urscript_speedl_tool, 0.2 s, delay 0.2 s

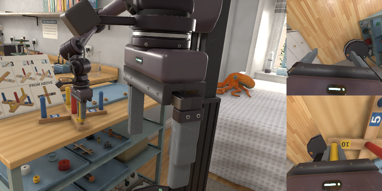R -244 355 851, 0 100 0, -60 0 80, 22. L 20 135 237, 0 100 -1, -39 1 92, 110. Base. Camera 419, 2 29 96, 100 -6 0

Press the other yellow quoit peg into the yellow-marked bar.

speedl(in_tool([0.000, -0.001, 0.019, 0.00, 0.00, 0.00]), a=5) # right
rq_move(254) # right
speedl(in_tool([0.000, 0.000, 0.000, 0.00, 0.00, 0.00]), a=5) # left
rq_move(0) # left
set_base([0.000, 0.000, 0.00])
